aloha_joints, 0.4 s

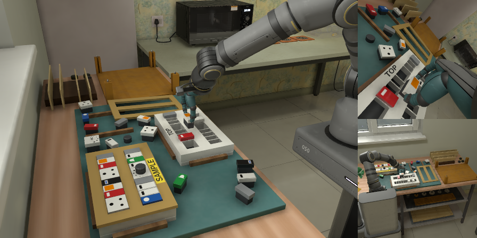R joints -21 36 -52 106 -12 37 79, 440 -250 915, 0 0 -100, -2 -100 0, 24, tips 13 14 104, 13 64 105, 5 38 53. Torso joints 537. Base. Camera 755 488 1321, -32 -83 -46, -93 36 0
[-0.368, 0.625, -0.900, 1.850, -0.206, 0.642, 1.376, 0.30, 0.013, 0.014, 0.104, 0.013, 0.064, 0.105, 0.005, 0.038, 0.053, 0.537, 0.000, 0.000, 0.000]

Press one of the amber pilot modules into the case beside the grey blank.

[-0.084, 0.516, -0.715, 1.889, -0.245, 0.355, 0.944, 0.12, 0.014, 0.030, 0.101, 0.014, 0.049, 0.102, 0.005, 0.038, 0.053, 0.537, 0.000, 0.000, 0.000]
